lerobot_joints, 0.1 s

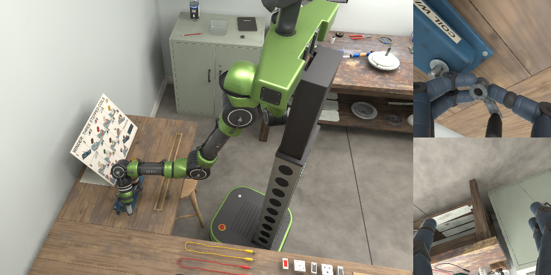R joints 53 -16 110 -38 -94 -52, 216 -530 848, 17 -37 -91, 98 12 13, 126, tips 0 -75 146, 12 74 147, -12 74 147. L joints 28 17 72 -36 -98 -53, 497 519 835, 20 17 -97, -87 48 -10, 11, tips 0 14 127, 12 -15 131, -12 -14 131. Torso joints 708. Base. Camera -203 943 2175, 33 -57 -76, -87 -49 -1
{"right_j1.pos": 52.8, "right_j2.pos": -16.2, "right_j3.pos": 109.6, "right_j4.pos": -38.2, "right_j5.pos": -93.8, "right_j6.pos": -52.4, "right_grip.pos": 100, "right_thumb_x.pos": 0.0, "right_thumb_y.pos": -74.9, "right_thumb_z.pos": 145.6, "right_index_x.pos": 11.5, "right_index_y.pos": 73.7, "right_index_z.pos": 146.7, "right_middle_x.pos": -11.5, "right_middle_y.pos": 73.7, "right_middle_z.pos": 146.7, "left_j1.pos": 27.7, "left_j2.pos": 17.1, "left_j3.pos": 71.9, "left_j4.pos": -35.5, "left_j5.pos": -98.2, "left_j6.pos": -52.9, "left_grip.pos": 9, "left_thumb_x.pos": 0.0, "left_thumb_y.pos": 13.6, "left_thumb_z.pos": 127.2, "left_index_x.pos": 11.5, "left_index_y.pos": -14.9, "left_index_z.pos": 130.6, "left_middle_x.pos": -11.5, "left_middle_y.pos": -14.2, "left_middle_z.pos": 130.8, "t1.pos": 707.8, "forward.pos": 0.0, "left.pos": 0.0, "turn_left.pos": 0.0}

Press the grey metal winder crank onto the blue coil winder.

{"right_j1.pos": 52.7, "right_j2.pos": -16.2, "right_j3.pos": 109.6, "right_j4.pos": -38.2, "right_j5.pos": -93.8, "right_j6.pos": -52.4, "right_grip.pos": 100, "right_thumb_x.pos": 0.0, "right_thumb_y.pos": -74.8, "right_thumb_z.pos": 145.6, "right_index_x.pos": 11.5, "right_index_y.pos": 73.6, "right_index_z.pos": 146.8, "right_middle_x.pos": -11.5, "right_middle_y.pos": 73.6, "right_middle_z.pos": 146.7, "left_j1.pos": 27.4, "left_j2.pos": 13.1, "left_j3.pos": 77.9, "left_j4.pos": -29.6, "left_j5.pos": -98.8, "left_j6.pos": -35.5, "left_grip.pos": 0, "left_thumb_x.pos": 0.0, "left_thumb_y.pos": 0.5, "left_thumb_z.pos": 120.4, "left_index_x.pos": 11.5, "left_index_y.pos": -1.1, "left_index_z.pos": 122.9, "left_middle_x.pos": -11.5, "left_middle_y.pos": -0.2, "left_middle_z.pos": 121.8, "t1.pos": 707.9, "forward.pos": 0.0, "left.pos": 0.0, "turn_left.pos": 0.0}
